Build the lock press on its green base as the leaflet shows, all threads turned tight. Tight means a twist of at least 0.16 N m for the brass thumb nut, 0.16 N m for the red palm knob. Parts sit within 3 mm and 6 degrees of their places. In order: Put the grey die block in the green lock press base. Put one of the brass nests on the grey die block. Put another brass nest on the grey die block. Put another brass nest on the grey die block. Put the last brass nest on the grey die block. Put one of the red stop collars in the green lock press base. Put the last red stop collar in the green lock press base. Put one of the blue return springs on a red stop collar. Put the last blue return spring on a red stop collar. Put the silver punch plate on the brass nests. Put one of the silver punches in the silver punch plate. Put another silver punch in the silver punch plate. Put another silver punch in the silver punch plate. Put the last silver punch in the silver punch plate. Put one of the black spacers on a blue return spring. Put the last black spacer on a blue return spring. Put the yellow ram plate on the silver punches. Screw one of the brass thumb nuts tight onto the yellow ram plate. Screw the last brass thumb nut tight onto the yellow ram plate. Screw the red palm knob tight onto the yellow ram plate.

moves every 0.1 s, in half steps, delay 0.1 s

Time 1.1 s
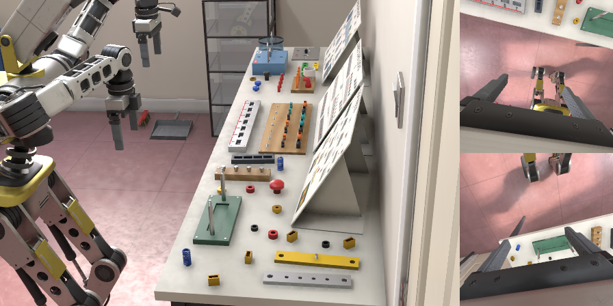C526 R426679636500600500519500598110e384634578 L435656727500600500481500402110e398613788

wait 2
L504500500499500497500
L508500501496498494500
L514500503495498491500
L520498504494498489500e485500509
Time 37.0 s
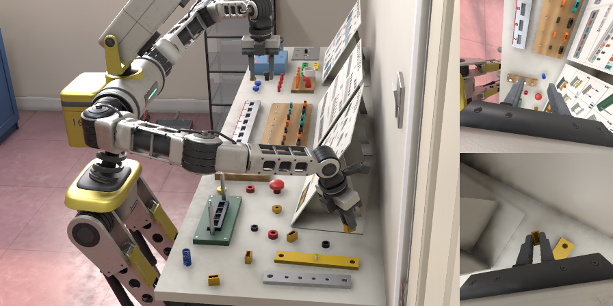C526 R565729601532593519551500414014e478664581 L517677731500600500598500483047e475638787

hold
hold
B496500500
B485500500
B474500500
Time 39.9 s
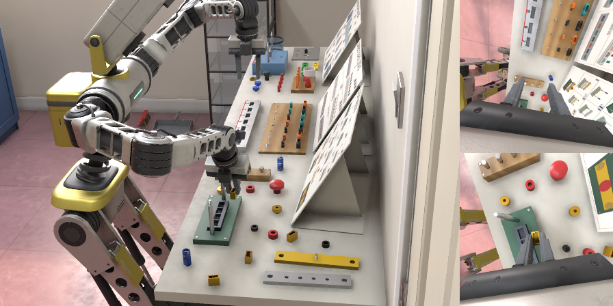C526 R490726646510593536597499475014e452655565 L507676733500600500598500483047e465638789

R470522520499490502500
R488522508
R497520501500498500500
R501516498
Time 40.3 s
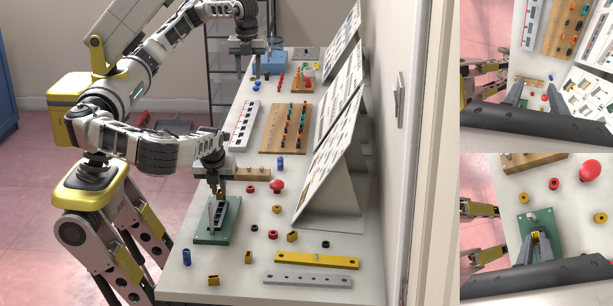C526 R482731651506593536599500483014e455657567 L507677733500600500598500483047e465637789

R501510498
hold
hold
hold
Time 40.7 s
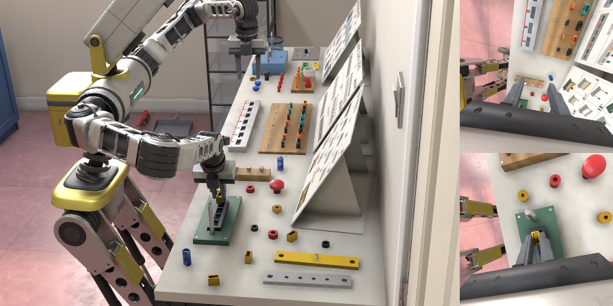C526 R482733651506593537599500484014e455658567 L507677733500600500598500483047e465637789

R503500497
R507504494500502500500
R506506496
R503508499
R500508500
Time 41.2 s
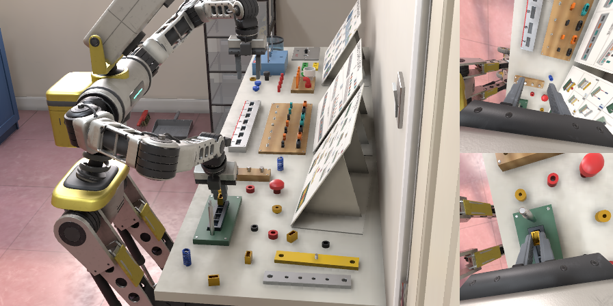C526 R483734650506593537598500483014e455659567 L507677733500600500598500483047e465637789

R497510501
R497512501
R500512500
R500510500
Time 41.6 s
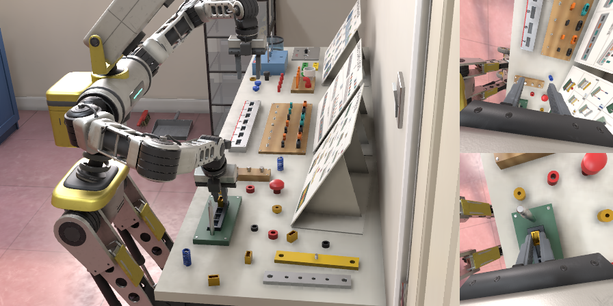C526 R483736651507593537598500483014e455660567 L507677733500600500598500483047e465637789

R500506500
hold
hold
R500500500
